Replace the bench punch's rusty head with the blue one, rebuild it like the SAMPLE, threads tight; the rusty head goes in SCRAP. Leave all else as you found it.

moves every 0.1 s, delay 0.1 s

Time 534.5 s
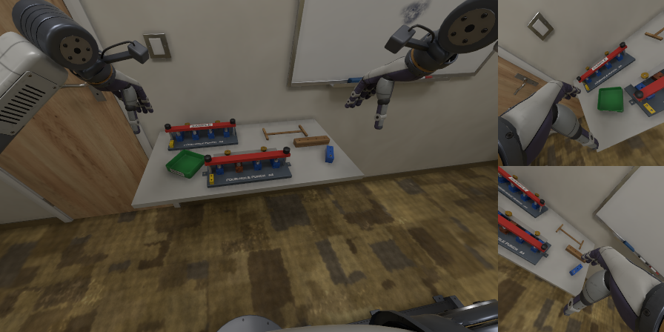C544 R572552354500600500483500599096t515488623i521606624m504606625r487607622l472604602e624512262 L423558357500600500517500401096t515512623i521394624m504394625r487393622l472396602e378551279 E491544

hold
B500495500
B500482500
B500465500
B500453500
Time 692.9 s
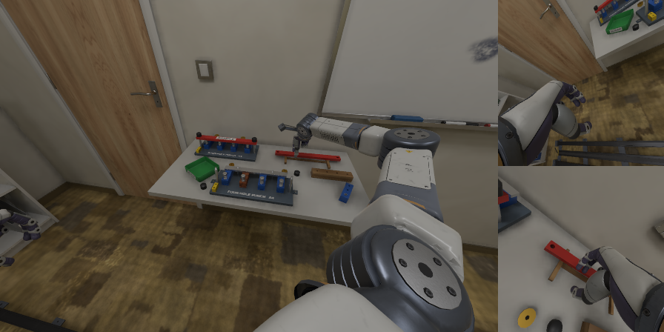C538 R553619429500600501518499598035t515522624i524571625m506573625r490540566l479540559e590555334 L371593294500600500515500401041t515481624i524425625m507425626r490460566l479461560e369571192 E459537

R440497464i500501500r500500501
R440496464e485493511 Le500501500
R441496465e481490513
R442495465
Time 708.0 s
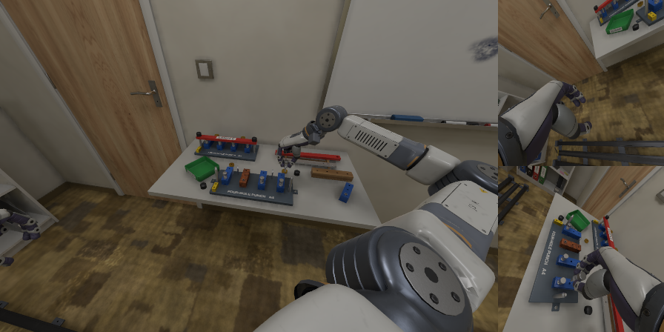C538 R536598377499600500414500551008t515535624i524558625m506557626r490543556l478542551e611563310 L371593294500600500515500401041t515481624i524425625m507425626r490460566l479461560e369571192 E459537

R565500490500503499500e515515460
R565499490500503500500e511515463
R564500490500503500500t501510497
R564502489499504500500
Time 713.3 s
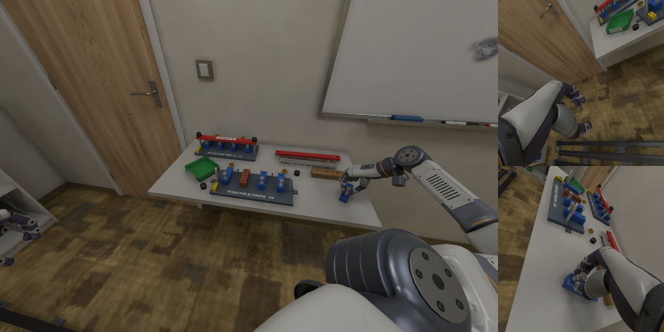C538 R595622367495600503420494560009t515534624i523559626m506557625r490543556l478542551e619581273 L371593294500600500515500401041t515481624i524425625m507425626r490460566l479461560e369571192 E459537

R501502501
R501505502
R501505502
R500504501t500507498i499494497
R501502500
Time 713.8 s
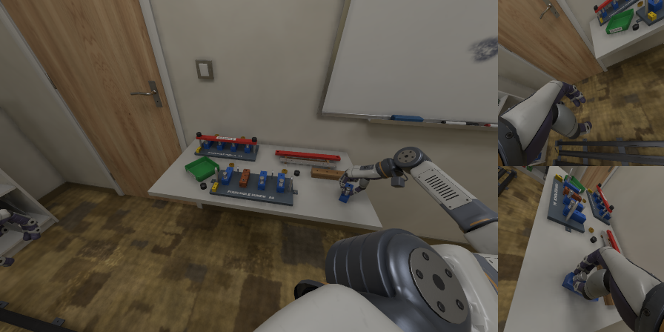C538 R595623368495600503420494560009t515534624i523559626m506557625r490543556l478542551e618582274 L371593294500600500515500401041t515481624i524425625m507425626r490460566l479461560e369571192 E459537

R501501499
R500500498t501508498
R498501498
R497501500
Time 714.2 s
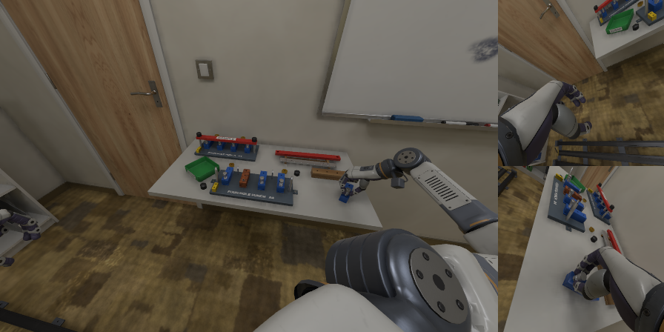C538 R596624368495600503420494560008t515534624i523558625m506557625r490543556l478542551e618582273 L371593294500600500515500401041t515481624i524425625m507425626r490460566l479461560e369571192 E459537

R498500502
R499500503
R501500503
R503500502
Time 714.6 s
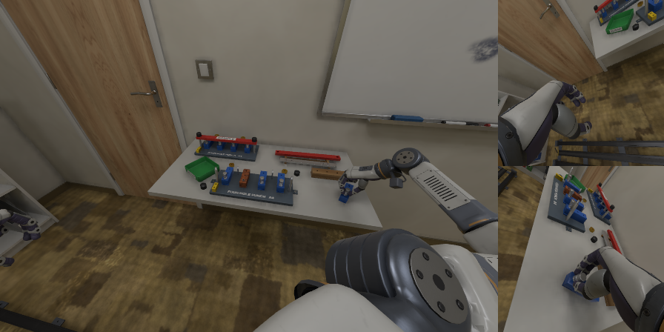C538 R595624368495600503420494560008t515534624i523558625m506557625r490543556l478542551e618582274 L371593294500600500515500401041t515481624i524425625m507425626r490460566l479461560e369571192 E459537

R503500500t502509497e499504500
R502500498i499494498
R501500497m500496498
R499500497
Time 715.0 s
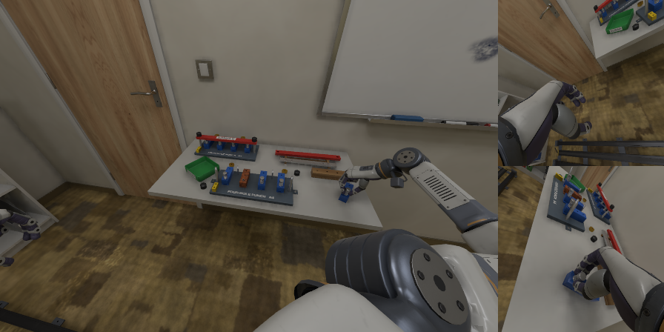C538 R596624368495600503420494560008t515534624i523558625m506557625r490543556l478542551e618583274 L371593294500600500515500401041t515481624i524425625m507425626r490460566l479461560e369571192 E459537

R498501498
R498501500
R500501502t501507498i499495498m500498499
R500500502t500502500i500498500m500499500
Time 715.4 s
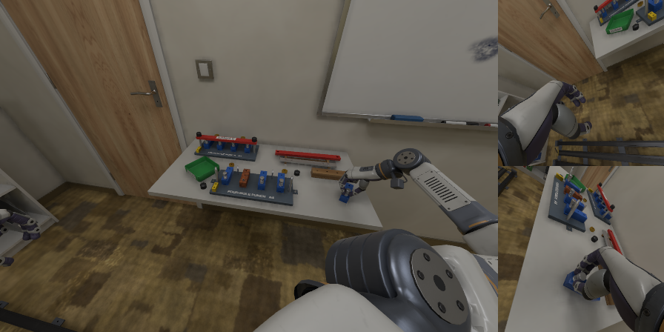C538 R595624368495600503420494560008t515534624i524558625m506556625r490543556l478542551e618583273 L371593294500600500515500401041t515481624i524425625m507425626r490460566l479461560e369571192 E459537

Rt500499500i500501500m500501500
Rt500497500i500503500m500503500
Rt500495500i500505500m500505500
Rt500490500i500511500m500514500r500498504l501498502
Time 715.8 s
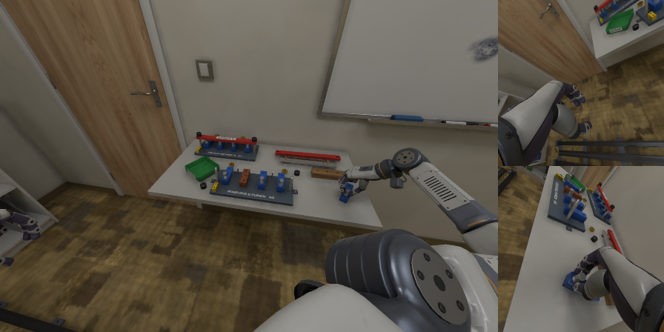C538 R595624368495600503420494560012t515532624i524560625m506558625r490543556l478542551e618583274 L371593294500600500515500401041t515481624i524425625m507425626r490460566l479461560e369571192 E459537

Rt500493500i500508500m500511500r500499503l501497503
Rr500498507l500498505
Rr500500504
Rr500500504l500500503
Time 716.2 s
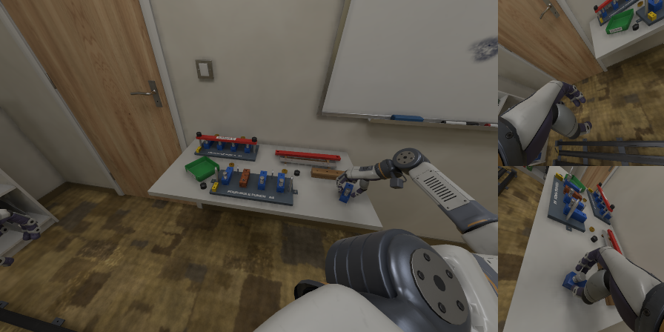C538 R595624368495600503420494560031t515524624i524569625m506570625r490541560l479539555e618583274 L371593294500600500515500401041t515481624i524425625m507425626r490460566l479461560e369571192 E459537

Rr500500502
Rr500500502l501500502
hold
Rr500499501l500500502
Rr500499501
hold
R500497500r500500501
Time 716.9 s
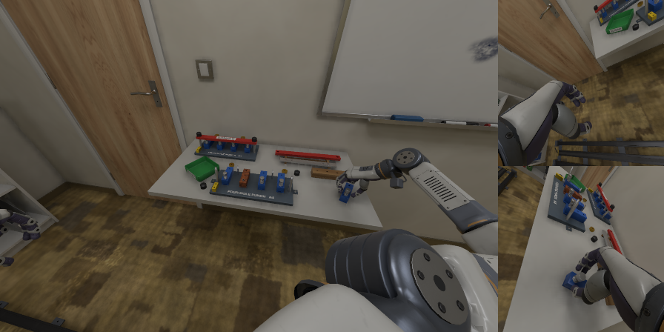C538 R595624368495600503420494560031t515523624i524569625m506570625r490540565l478539560e618583274 L371593294500600500515500401041t515481624i524425625m507425626r490460566l479461560e369571192 E459537

R500492500
R500485500
R500479500t500493500i500508500m500507500
R500473500t500492500i500509500m500508500
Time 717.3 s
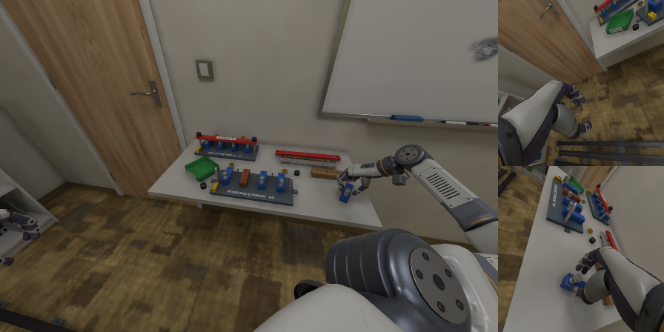C538 R595620368495600503420494560032t515523624i524570625m506571625r490540566l478539560e618582274 L371593294500600500515500401041t515481624i524425625m507425626r490460566l479461560e369571192 E459537

R497471500
R484474504499498500500
R468479508499496500500
R445487515499493499500e498493527
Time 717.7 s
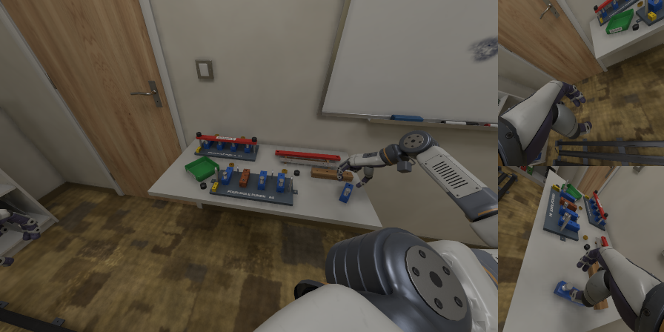C538 R591609369495600503419494558047t515516624i524578625m506578625r490540566l478539560e619578276 L371593294500600500515500401041t515481624i524425625m507425626r490460566l479461560e369571192 E459537

R430494519500492499500e495493536
R425498520500491499500e493490541
R431500518500492499500e491486542
R434500517500492499500e488484544
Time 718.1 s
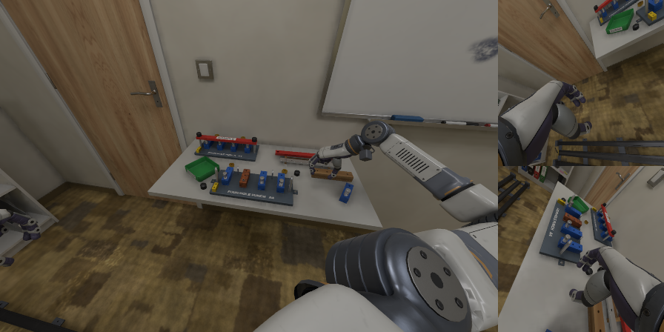C538 R564607376497600502413496549048t515516624i524578625m506578625r490540566l478539560e618574289 L371593294500600500515500401041t515481624i524425625m507425626r490460566l479461560e369571192 E459537

R435500517500492500500e484484546
R435500517500492500500
R435500517500492500500
R436500516500492499500
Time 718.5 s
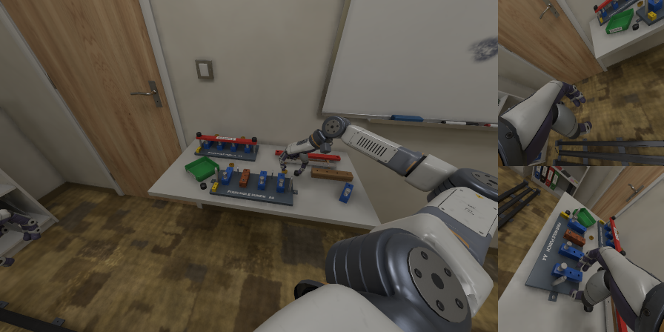C538 R537607383498600501408498538048t515516624i524578625m506578625r490540566l478539560e611567308 L371593294500600500515500401041t515481624i524425625m507425626r490460566l479461560e369571192 E459537

R436500516500492499500
R436501516500492499500
R437504516500492500500
R445512514500494500500
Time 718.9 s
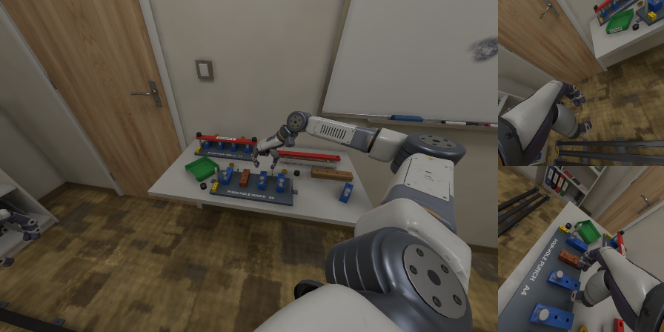C538 R510607389499600500404500527048t515516624i524578625m506578625r490540566l478539560e597556328 L371593294500600500515500401041t515481624i524425625m507425626r490460566l479461560e369571192 E459537

R455520512501495500500
R469523508501496500500
R483520505e483497510
R493511502500499500500
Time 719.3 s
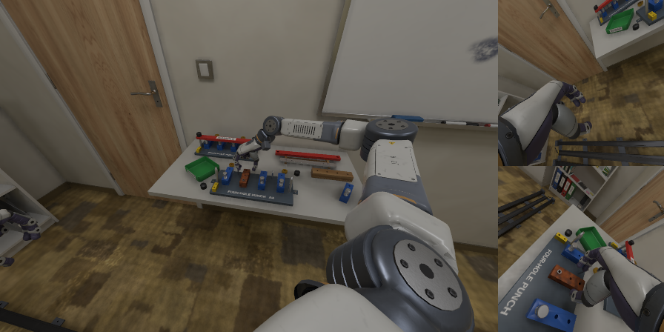C538 R494615393500600500402500520048t515516624i524578625m506578625r490540566l478539560e581552340 L371593294500600500515500401041t515481624i524425625m507425626r490460566l479461560e369571192 E459537

R499503501
hold
hold
R500504500
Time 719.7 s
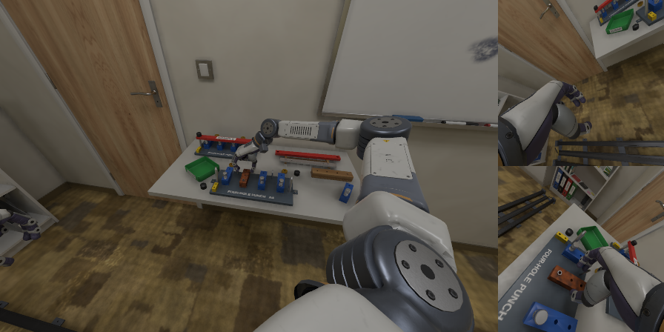C538 R493617394500600500402500520048t515516624i524578625m506578625r490540566l478539560e579552341 L371593294500600500515500401041t515481624i524425625m507425626r490460566l479461560e369571192 E459537

R500509500500499500500
R501516499
R501519499500499500500
R501517500
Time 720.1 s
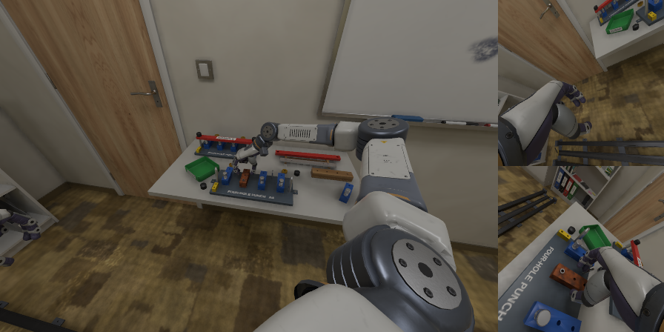C538 R493621393500600500402500519048t515516624i524578625m506578625r490540566l478539560e578553342 L371593294500600500515500401041t515481624i524425625m507425626r490460566l479461560e369571192 E459537

R500511501
R500505500
hold
hold
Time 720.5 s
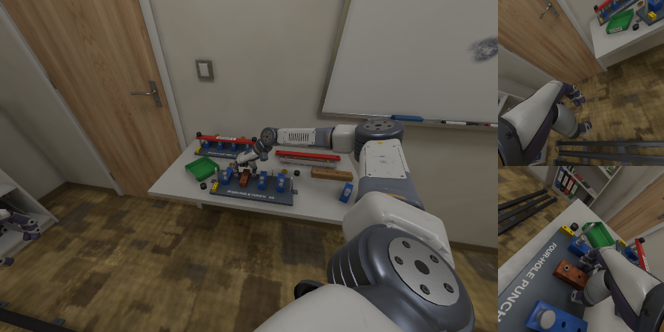C538 R493625393500600500402500519048t515516624i524578625m506578625r490540566l478539560e578554342 L371593294500600500515500401041t515481624i524425625m507425626r490460566l479461560e369571192 E459537

Rt500506500i500494500m500494500
Rt500512500i500488500m500488500
Rt500512500i500489500m500488500
Rt500510500i500489500m500488500
Rt500503500i500496500m500499499
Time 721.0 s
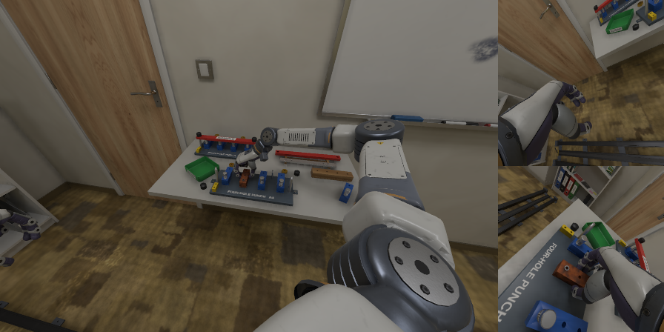C538 R493625393500600500402500519028t515525624i524568625m506568626r490540566l478539560e578554342 L371593294500600500515500401041t515481624i524425625m507425626r490460566l479461560e369571192 E459537

Rt501504499i499499499m500497498r500500499l501500499
Rt501511497i499496498m500495497r500500497l501500497
Rt501515496i499493498m500492497
Rr500500497l501500497
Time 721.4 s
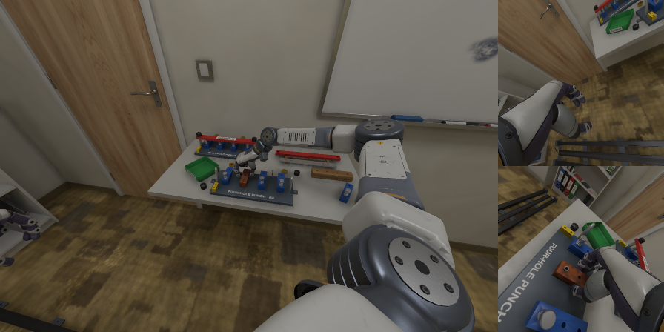C538 R493625393500600500402500519026t515526624i524567625m506567625r490540565l479539559e578554342 L371593294500600500515500401041t515481624i524425625m507425626r490460566l479461560e369571192 E459537

R500497500t501515496i499491498m500490497r500500497l501500497
R500493500
R500488500r500500497l500500498
R501485500t501516496l500500498
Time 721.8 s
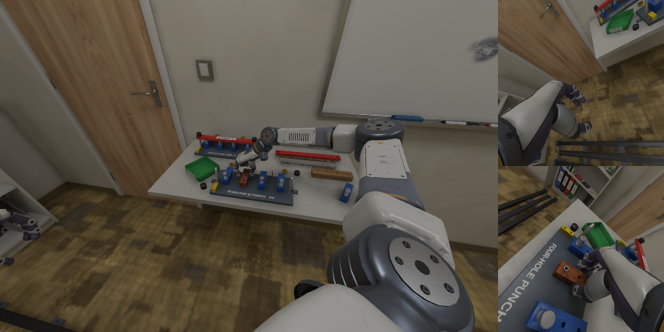C538 R493625393500600500402500519025t515527624i524567625m507567625r491540561l480539555e578554342 L371593294500600500515500401041t515481624i524425625m507425626r490460566l479461560e369571192 E459537

R500485500m499491497r499500497
R500489500
R499494500t502516495r500501498l500501499
hold
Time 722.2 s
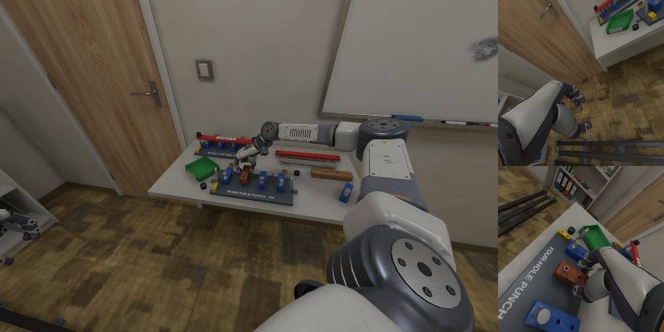C538 R493619394500600500402500519025t515526624i524566625m506566625r490540558l479539553e579553341 L371593294500600500515500401041t515481624i524425625m507425626r490460566l479461560e369571192 E459537

hold
Rr499501499l500501499
R499498500
R495491501500501500500
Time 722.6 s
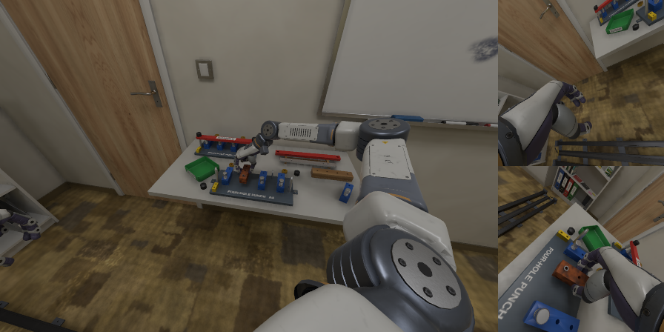C538 R493619394500600500402500519025t516526624i524566625m506566625r490541557l479541552e579553341 L371593294500600500515500401041t515481624i524425625m507425626r490460566l479461560e369571192 E459537

R489481504500503500500r500502499l500501499
R479467508500506500500e486485506
R470459512500510500500
R458463517501513500500
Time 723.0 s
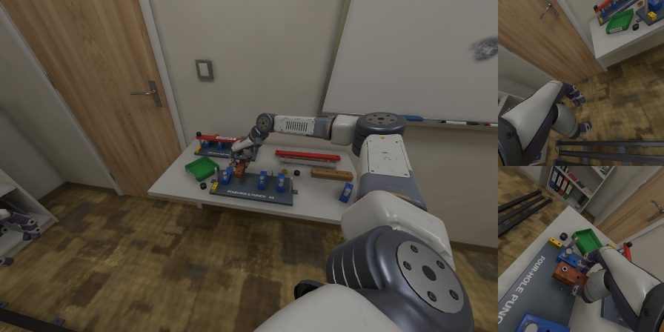C538 R487610396500600500403500524025t516526624i524566625m506566625r490543556l478542551e576550343 L371593294500600500515500401041t515481624i524425625m507425626r490460566l479461560e369571192 E459537

R448475520500516500500
R440488523500518500500e442482516
R438497525500519500500e435485513
R439507524501519500500e431493510
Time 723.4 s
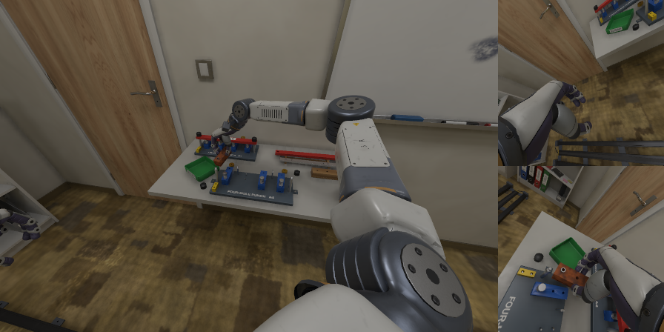C538 R465601404500600500411500546025t516526624i524566625m506566625r490543556l478542551e558542348 L371593294500600500515500401041t515481624i524425625m507425626r490460566l479461560e369571192 E459537

R445518522501517500500e434502505
R456531518501514500500
R468539514500511500500
R481535509500507500500
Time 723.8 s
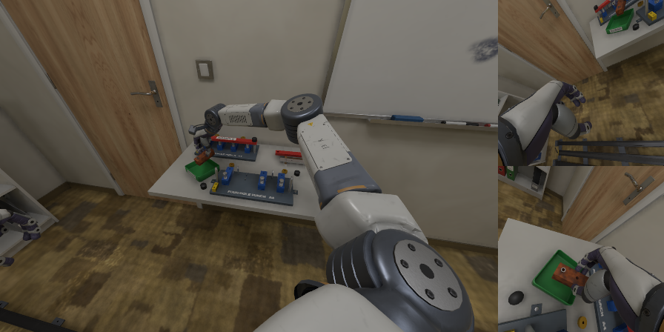C538 R444609412500600500424500565025t516526624i524566625m506566625r490543556l478542551e532543351 L371593294500600500515500401041t515481624i524425625m507425626r490460566l479461560e369571192 E459537

R491523505
R497510502
Rt500516496
hold
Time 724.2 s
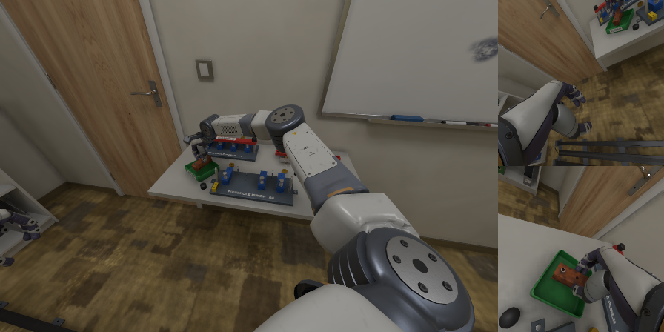C538 R440618414500600500427500568025t516526624i524566625m506566625r490543556l478542551e523549351 L371593294500600500515500401041t515481624i524425625m507425626r490460566l479461560e369571192 E459537

hold
R501501500499500503500
R501504501496500505500
R503508502493500508500
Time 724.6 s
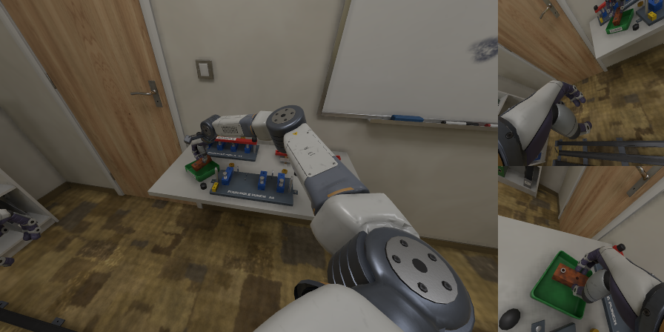C538 R440618414498600499426499568025t515526624i524566625m506566625r490543556l478542551e523550351 L371593294500600500515500401041t515481624i524425625m507425626r490460566l479461560e369571192 E459537

R503512503492500509500
R502516502494500507500
R501517500497500504500
R500514500
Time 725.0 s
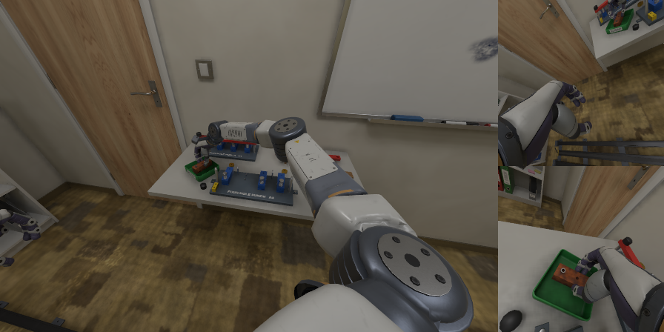C538 R441624415488599489427498568025t515526624i524566625m506566625r490543556l478542551e525557351 L371593294500600500515500401041t515481624i524425625m507425626r490460566l479461560e369571192 E459537

R500510500t501513497i499495499m500494498
Rt500504499i500498499m500498499
Rt500499500i500501500m500501500
Rt500497500i500503500m500503500
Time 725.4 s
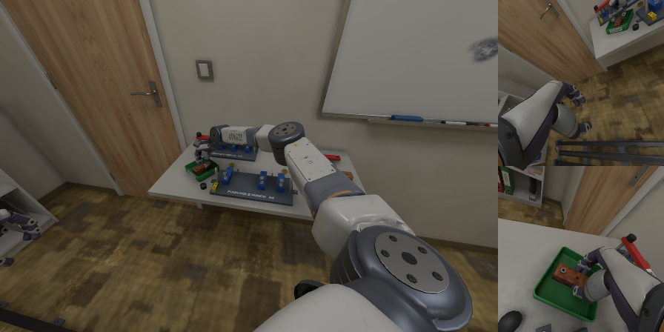C538 R440627415486598489427497568026t515525624i524567625m506567625r490543556l478542551e525560351 L371593294500600500515500401041t515481624i524425625m507425626r490460566l479461560e369571192 E459537

Rt500495500i500505500m500505500
Rt500489500i500511500m500511500r500498504l500499504
R500500500t500492500i500509500m500509500r500499503l500499503
Rr500498506l501498505
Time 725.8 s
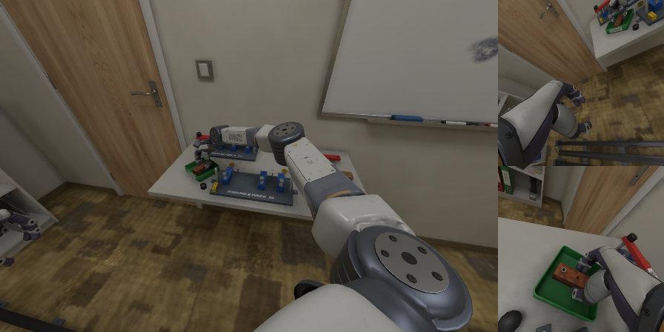C538 R441627415487599489427498568043t515517624i524575625m506576626r490542558l478541553e525560351 L371593294500600500515500401041t515481624i524425625m507425626r490460566l479461560e369571192 E459537

Rr500499504l500499502
Rr500500504l500500502
Rr500500502l500500502
Rr500500502
Rr500500502
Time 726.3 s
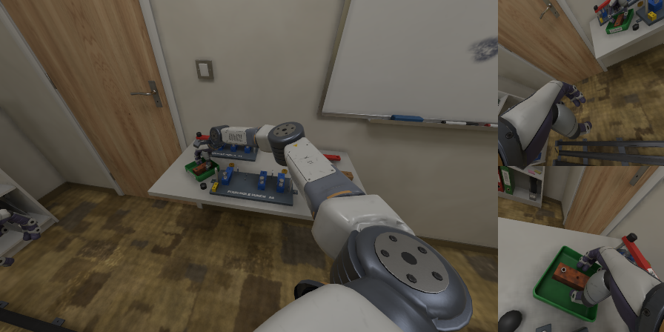C538 R441627415487599489427498568049t515515624i524578625m506579626r490541564l478540557e525560351 L371593294500600500515500401041t515481624i524425625m507425626r490460566l479461560e369571192 E459537

Rr500500502l501500502
hold
Rr500499501
R500496500
R500492500l500499501
R500485500e502488501
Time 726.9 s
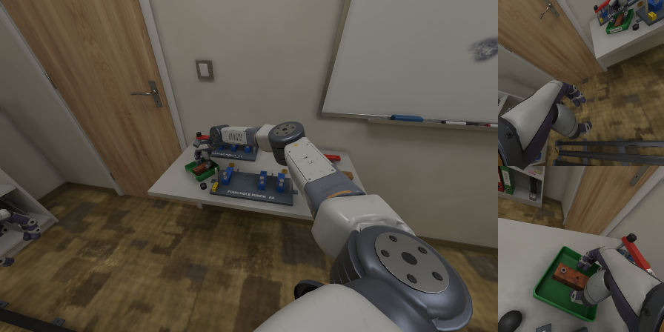C538 R441626415487599489427498568049t515515624i524578625m506579626r490540566l479540559e525560351 L371593294500600500515500401041t515481624i524425625m507425626r490460566l479461560e369571192 E459537

R500479500
R500473500
R503473499
R516477496
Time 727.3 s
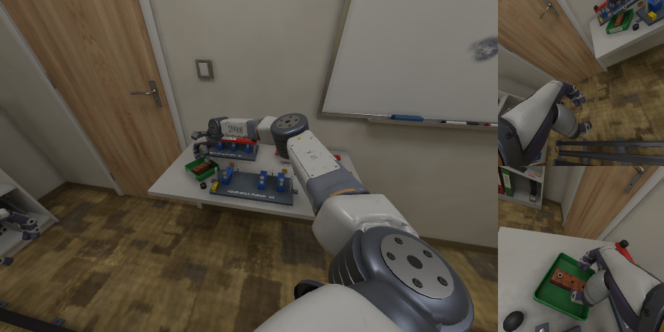C538 R441617415487599489427497568049t515515624i524578625m506579626r490540566l479539560e526555352 L371593294500600500515500401041t515481624i524425625m507425626r490460566l479461560e369571192 E459537

R532483492500499499500
R555490486501499499500e561483499
R571497482501499498500e574484492
R576500480501499498500t500501500e576491486
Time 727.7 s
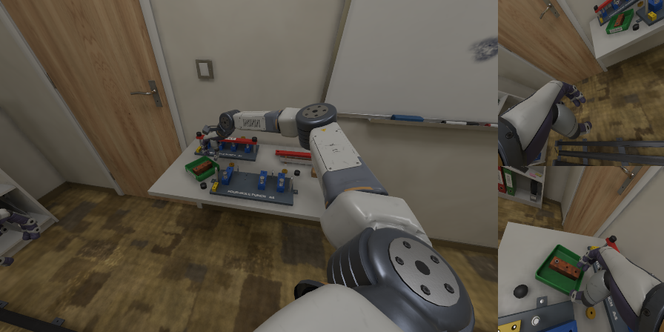C538 R457611411488599491426498567049t515515624i524578625m506579626r490540566l479539560e541548352 L371593294500600500515500401041t515481624i524425625m507425626r490460566l479461560e369571192 E459537

R572501481501498498500e569500482
R567501482
R566501483501499498500
R567500483501499498500
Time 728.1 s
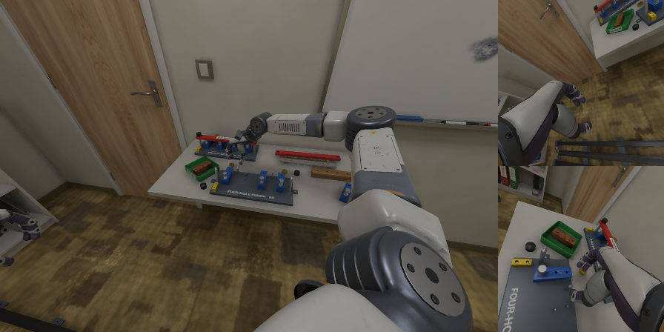C538 R486612403490599492425498566048t515515624i524578625m506579626r490540566l479539560e571547345 L371593294500600500515500401041t515481624i524425625m507425626r490460566l479461560e369571192 E459537

R566500483501498498500
R566501483
R566501483501499498500
R566500483501499498500
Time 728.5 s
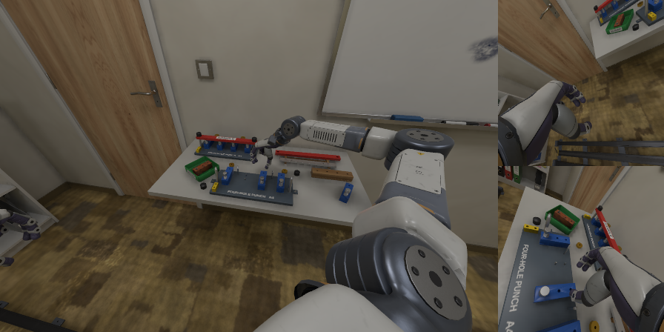C538 R513612397492600494424498565048t515515624i524578625m506579626r490540566l479539560e593555331 L371593294500600500515500401041t515481624i524425625m507425626r490460566l479461560e369571192 E459537

R567500482501499498500e535527455
R566500483501498498500e528528457
R566501483e523528457
R566500483501499498500
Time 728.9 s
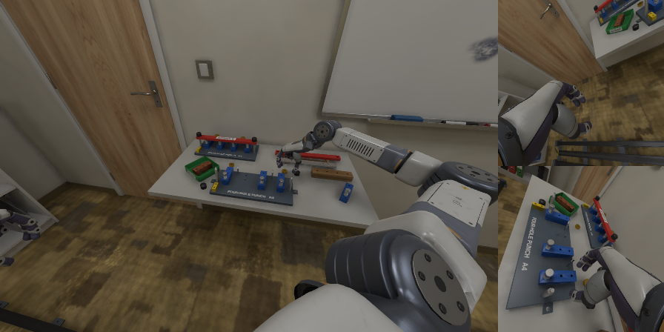C538 R541612390495600497423498563048t515515624i524578625m506579626r490540566l479539560e608566313 L371593294500600500515500401041t515481624i524425625m507425626r490460566l479461560e369571192 E459537

R566500483501499498500
R566500483501499498500
R567500483501499498500e509514467
R566501483501499498500e506513471
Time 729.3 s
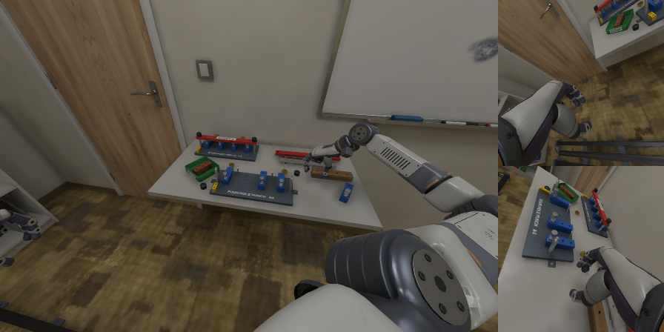C538 R568612383497600498422498562048t515515624i524578625m506579626r490540566l479539560e615574296 L371593294500600500515500401041t515481624i524425625m507425626r490460566l479461560e369571192 E459537

R563504484501499498500e504510476
R557512486501499498500e503507480
R549520488e502506485
R534522492500499499500e500507490
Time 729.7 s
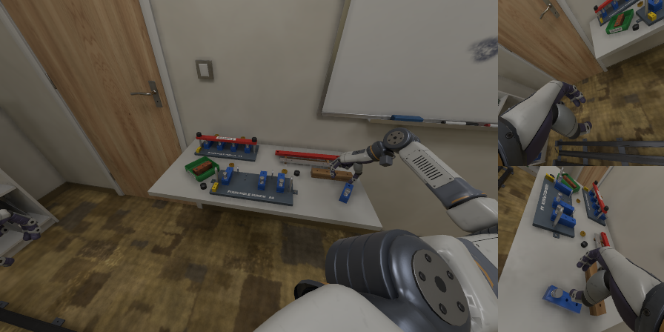C538 R593615377499600500421499561048t515515624i524578625m506579626r490540566l479539560e618579285 L371593294500600500515500401041t515481624i524425625m507425626r490460566l479461560e369571192 E459537

R519519495
R507512498
hold
R500500500
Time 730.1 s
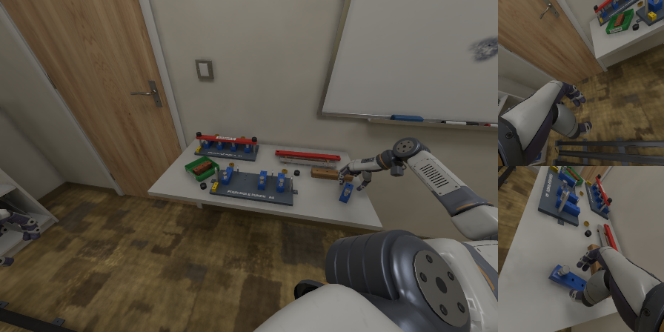C538 R601621375499600500420499560048t515515624i524578625m506579626r490540566l479539560e617581282 L371593294500600500515500401041t515481624i524425625m507425626r490460566l479461560e369571192 E459537

hold
R500501500
R500504500
R500509501500499499500
R500514501
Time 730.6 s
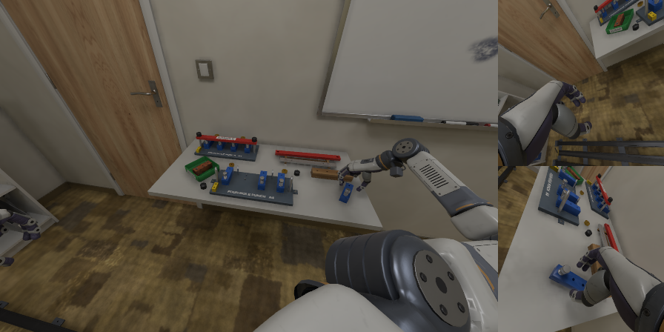C538 R601622375500600500420500560048t515515624i524578625m506579626r490540566l479539560e617581283 L371593294500600500515500401041t515481624i524425625m507425626r490460566l479461560e369571192 E459537

R499518501
R500516500
R500511500
R500505500
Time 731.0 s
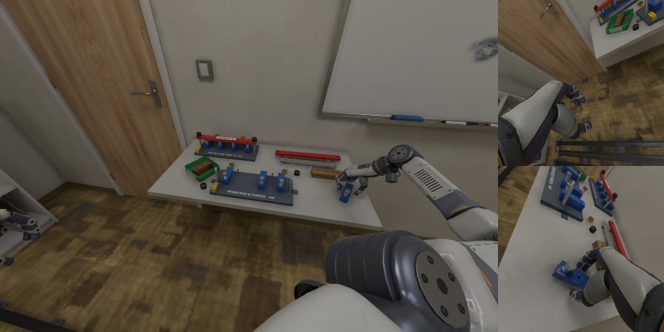C538 R601629375500600500420500560048t515515624i524578625m506579626r490540566l479539560e617582283 L371593294500600500515500401041t515481624i524425625m507425626r490460566l479461560e369571192 E459537

hold
hold
Rt500512500i500488500m500488500
hold
Rt500511500i500488500m500487500
